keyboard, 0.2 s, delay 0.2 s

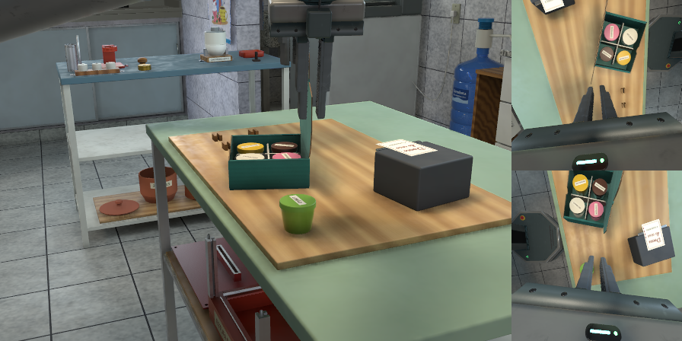R 80 194 860, -1 98 19, 100 0 4, 16. L 69 163 1189, -1 100 -1, -94 -1 -35, 16. Base. Camera 377, -1 32 95, 100 2 0

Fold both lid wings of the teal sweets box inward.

R> d1 f7 w6 L> d2 f1 s6 e3
